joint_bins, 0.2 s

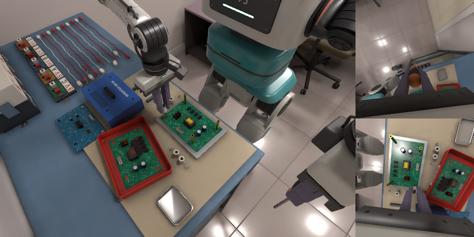R joints 97 23 -97 107 95 -84 -7, 395 -51 94, 0 0 -100, 100 0 0, 16. L joints 142 64 -125 103 113 -99 114, 406 362 253, 0 0 -100, 98 -18 0, 29. Torso joints 324. Base. Camera 615 302 614, -35 -45 -82, -74 67 -5

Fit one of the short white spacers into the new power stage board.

125 128 126 128 124 131 128 0 128 128 128 128 128 128 128 0 128 128 128 128
